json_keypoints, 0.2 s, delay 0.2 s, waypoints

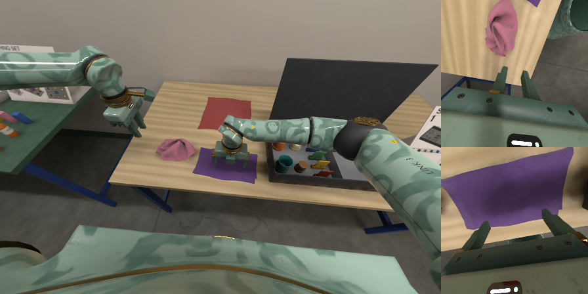R 419 -6 67, 0 0 -100, -2 -100 0, 110. L 441 316 220, 0 0 -100, -100 3 0, 30. Base. Head 5 55. Camera 124 6 606, 57 5 -82, 9 -100 0
{"right": {"points": [418.1, -6.3, 187.4, 419.9, 59.0, 67.6, 417.3, -70.9, 67.2]}, "left": {"points": [440.5, 316.4, 339.8, 415.7, 316.8, 219.8, 465.4, 315.6, 219.9]}, "base": [0.0, 0.0, 0.000], "head": [0.086, 0.961]}

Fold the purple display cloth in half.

{"right": {"points": [378.1, -18.1, 155.8, 380.2, 46.3, 35.5, 377.2, -83.7, 36.2]}, "left": {"points": [438.8, 316.1, 339.8, 415.7, 317.0, 219.5, 465.4, 315.5, 220.2]}, "base": [0.1, 0.4, -0.001], "head": [0.071, 0.954]}
